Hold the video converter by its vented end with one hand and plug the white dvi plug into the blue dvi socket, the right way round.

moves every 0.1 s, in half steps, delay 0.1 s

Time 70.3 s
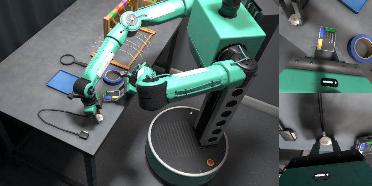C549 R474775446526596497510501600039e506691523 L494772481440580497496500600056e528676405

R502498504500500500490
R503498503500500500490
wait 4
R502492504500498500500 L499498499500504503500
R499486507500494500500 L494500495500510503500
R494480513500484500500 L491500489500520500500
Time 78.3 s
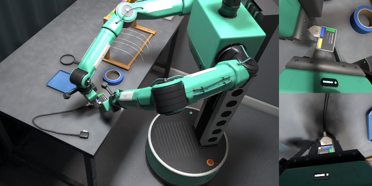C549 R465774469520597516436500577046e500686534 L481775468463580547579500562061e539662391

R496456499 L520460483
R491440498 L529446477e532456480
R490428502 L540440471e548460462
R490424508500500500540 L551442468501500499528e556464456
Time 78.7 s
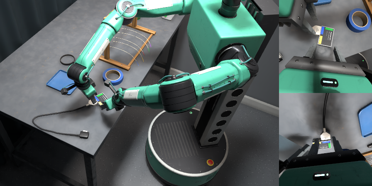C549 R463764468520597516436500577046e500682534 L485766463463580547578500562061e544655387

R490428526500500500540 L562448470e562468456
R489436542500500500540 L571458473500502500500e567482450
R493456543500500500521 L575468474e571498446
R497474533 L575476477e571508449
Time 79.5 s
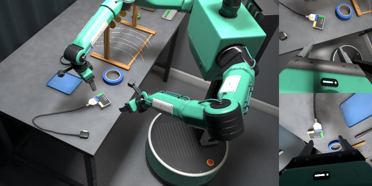C549 R461747477519597516436500577088e498669544 L510752451463580547579500562089e574652364

hold
hold
hold
hold
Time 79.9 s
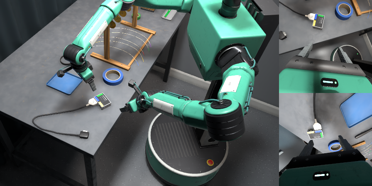C549 R460747477519597516436500577088e498669544 L510752451463580547579500562089e575652364

hold
hold
hold
hold
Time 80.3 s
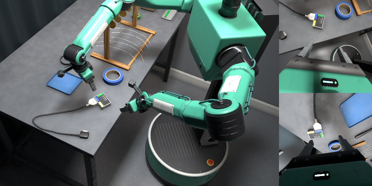C549 R461747477519597516436500577088e498669544 L510752451463580547579500562089e575652364

hold
hold
hold
hold
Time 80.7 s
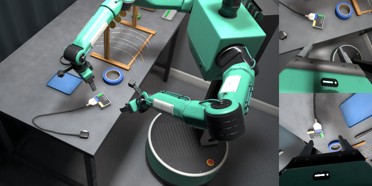C549 R461747477519597516436500577088e498669544 L510752451463580547579500562089e575652364

done
